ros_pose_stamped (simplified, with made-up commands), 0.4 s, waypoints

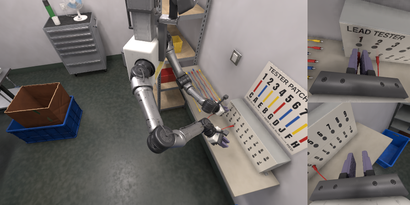R 600 -340 174, 86 -18 -47, -20 -98 0, 20. L 606 -51 141, 77 44 -47, 50 -87 0, 11. Base. Camera 335 -807 1004, -22 60 -77, 95 32 -3
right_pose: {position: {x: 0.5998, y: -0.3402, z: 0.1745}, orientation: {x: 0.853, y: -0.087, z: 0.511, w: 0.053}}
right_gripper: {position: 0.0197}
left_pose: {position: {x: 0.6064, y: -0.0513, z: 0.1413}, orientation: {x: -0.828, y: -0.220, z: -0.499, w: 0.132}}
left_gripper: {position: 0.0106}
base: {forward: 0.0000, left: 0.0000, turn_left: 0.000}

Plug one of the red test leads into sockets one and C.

right_pose: {position: {x: 0.6000, y: -0.3402, z: 0.1746}, orientation: {x: 0.853, y: -0.086, z: 0.512, w: 0.053}}
left_pose: {position: {x: 0.6181, y: -0.0445, z: 0.1421}, orientation: {x: -0.831, y: -0.216, z: -0.495, w: 0.130}}
left_gripper: {position: 0.0002}
